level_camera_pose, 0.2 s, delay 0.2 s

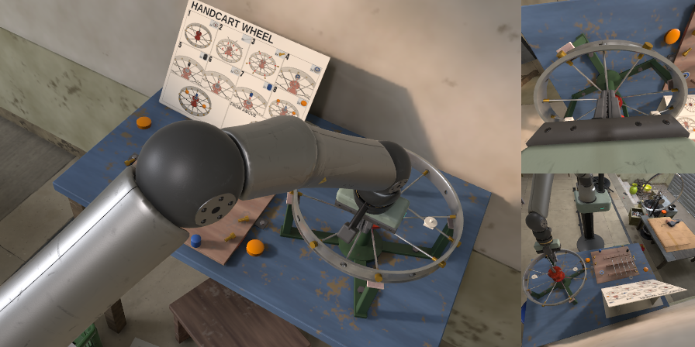R 255 756 555, 13 96 24, -87 0 50, 1. Camera 916, 6 75 66, 100 -9 0
R564689389513596524413500550001

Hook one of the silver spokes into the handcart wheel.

R564689389513596524413500550014
